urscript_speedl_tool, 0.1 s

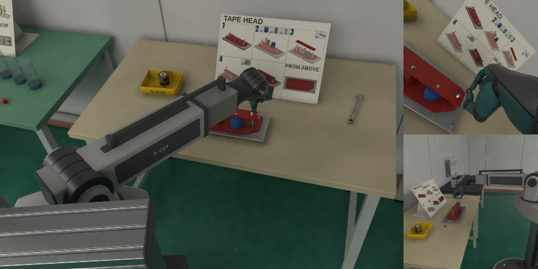R 100 946 1046, 0 100 0, 31 0 95, 0, tips 18 37 104, 19 57 104, 7 33 72, -8 29 65, -17 31 58. Base. Camera 1058, -7 71 70, 100 10 0

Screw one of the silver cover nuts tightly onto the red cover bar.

speedl(in_tool([0.022, -0.001, 0.003, 0.00, 0.00, 0.00]), a=5)
rq_move(255)
set_thumb([0.000, 0.000, 0.000])
set_index([0.000, 0.000, 0.000])
set_middle([0.000, 0.000, 0.000])
set_ring([0.000, 0.000, 0.000])
set_little([0.000, 0.000, 0.000])
set_base([0.000, 0.000, 0.00])
